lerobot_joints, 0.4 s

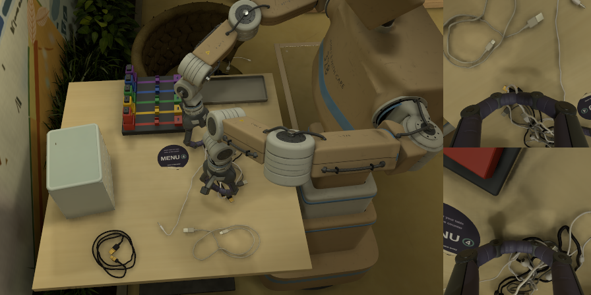R joints 85 -8 -117 38 -60 30 -63, 459 -55 0, -12 23 -96, -89 -45 0, 0, tips 0 -6 129, 0 3 129. L joints 105 12 -121 86 -63 15 -49, 430 165 76, -1 0 -100, 84 -55 -1, 0, tips 0 5 130, 0 -6 131. Torso joints 446. Base. Camera 510 737 1124, -8 -57 -82, -99 13 1
{"right_j1.pos": 85.3, "right_j2.pos": -7.6, "right_j3.pos": -117.4, "right_j4.pos": 38.5, "right_j5.pos": -60.4, "right_j6.pos": 29.5, "right_j7.pos": -63.4, "right_grip.pos": 0, "right_thumb_x.pos": 0.0, "right_thumb_y.pos": -6.5, "right_thumb_z.pos": 128.6, "right_index_x.pos": 0.0, "right_index_y.pos": 3.2, "right_index_z.pos": 129.3, "left_j1.pos": 105.3, "left_j2.pos": 11.7, "left_j3.pos": -120.6, "left_j4.pos": 85.8, "left_j5.pos": -63.1, "left_j6.pos": 15.1, "left_j7.pos": -49.2, "left_grip.pos": 0, "left_thumb_x.pos": 0.0, "left_thumb_y.pos": 5.3, "left_thumb_z.pos": 130.0, "left_index_x.pos": 0.0, "left_index_y.pos": -5.7, "left_index_z.pos": 130.7, "t1.pos": 445.5, "forward.pos": 0.0, "left.pos": 0.0, "turn_left.pos": 0.0}

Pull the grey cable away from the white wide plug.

{"right_j1.pos": 85.2, "right_j2.pos": -7.7, "right_j3.pos": -117.5, "right_j4.pos": 38.3, "right_j5.pos": -60.3, "right_j6.pos": 29.5, "right_j7.pos": -63.4, "right_grip.pos": 0, "right_thumb_x.pos": 0.0, "right_thumb_y.pos": 14.2, "right_thumb_z.pos": 111.2, "right_index_x.pos": 0.0, "right_index_y.pos": -27.1, "right_index_z.pos": 99.9, "left_j1.pos": 104.0, "left_j2.pos": 14.9, "left_j3.pos": -122.3, "left_j4.pos": 86.2, "left_j5.pos": -61.6, "left_j6.pos": 13.4, "left_j7.pos": -52.0, "left_grip.pos": 0, "left_thumb_x.pos": 0.0, "left_thumb_y.pos": -16.8, "left_thumb_z.pos": 109.7, "left_index_x.pos": 0.0, "left_index_y.pos": 27.2, "left_index_z.pos": 97.9, "t1.pos": 445.4, "forward.pos": 0.0, "left.pos": -0.1, "turn_left.pos": 0.0}
